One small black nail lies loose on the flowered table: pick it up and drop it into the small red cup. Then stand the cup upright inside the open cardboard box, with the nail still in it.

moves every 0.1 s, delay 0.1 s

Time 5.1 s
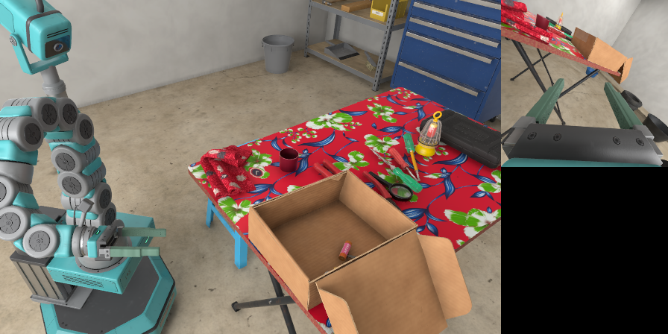C538 R446658385600507505507461408080e362612424

hold
R500497500
R500491500e500492500
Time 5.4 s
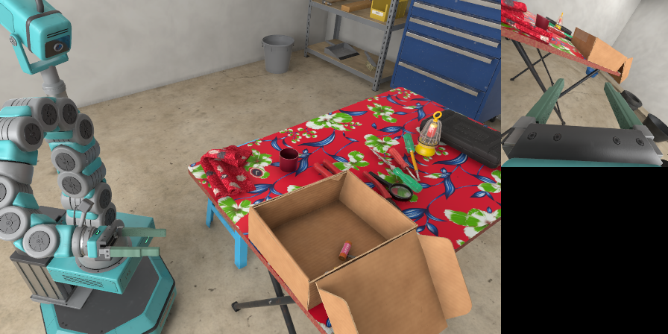C538 R446658385600507505507461408080e362612424

R500484500e500483500
R500478500e500478500
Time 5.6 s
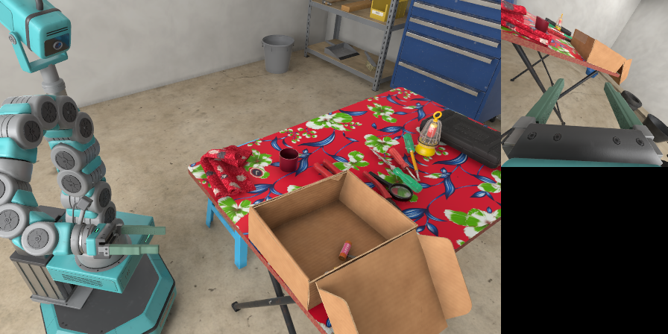C538 R446655385600507505507461408080e362611425

R501474500e500477503
R501476500e500478502
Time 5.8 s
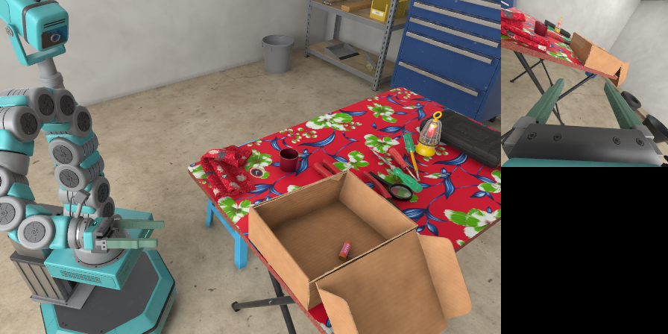C538 R446650385600507505507461408080e362606425

R500479500e500479500
R500479499e500479500
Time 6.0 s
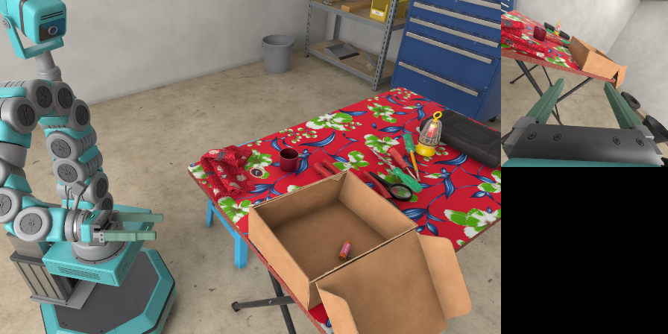C538 R446645385600507505507461408080e362601425

R500480499e500480500
R500481500e500481500
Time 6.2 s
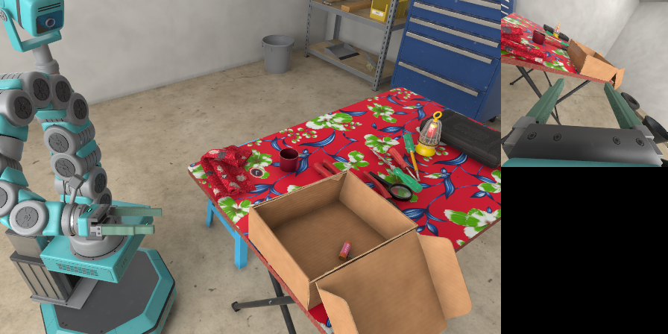C538 R446640385600507505507461408080e362597425

R500484500e499482498
R501491500e499487496
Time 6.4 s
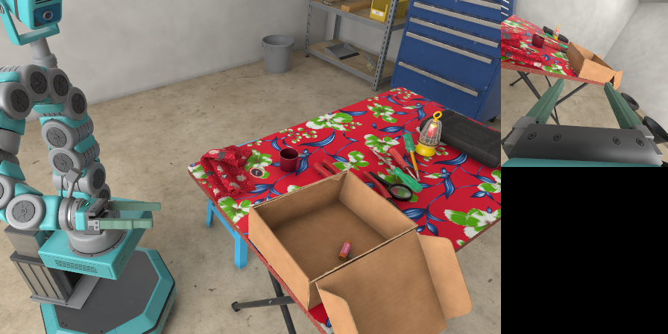C538 R446636385600507505507461408080e362592425

hold
hold
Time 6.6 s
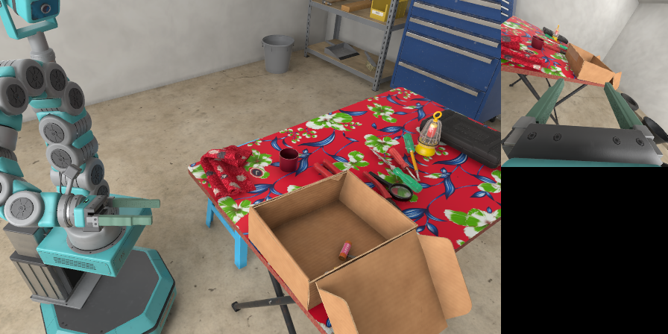C538 R446634385600507505507461408080e361589424

R500500500
hold
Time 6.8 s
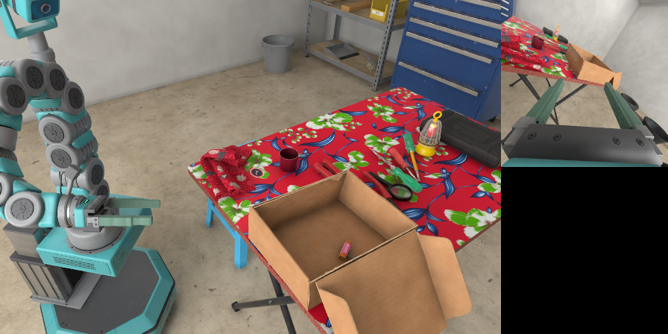C538 R446635385600507505507461408080e361589424

hold
Re493501499
Re483504498
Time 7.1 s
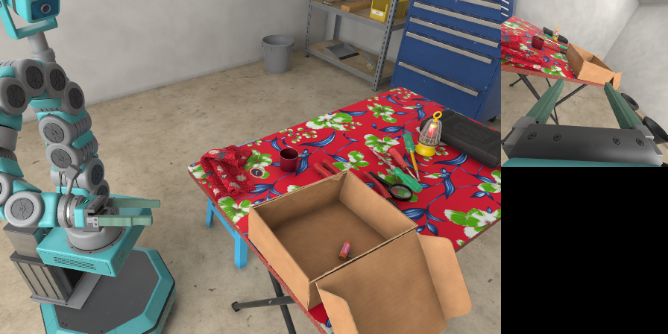C538 R446635385600507505507461408080e360589424

Re478507497
Re478508497
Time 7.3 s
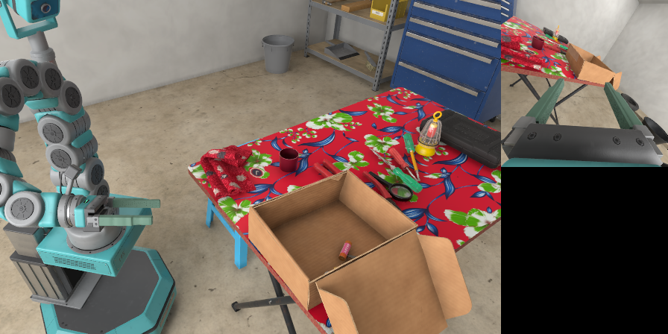C538 R446635385600507505507461408080e358590424

Re479508497
Re479509497
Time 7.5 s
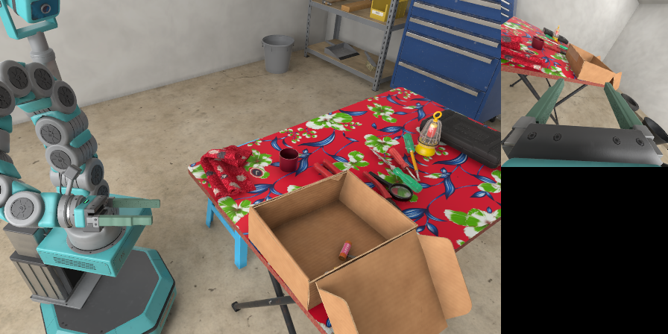C538 R446635385600507505507461408080e353592423

Re480511497
Re482511498
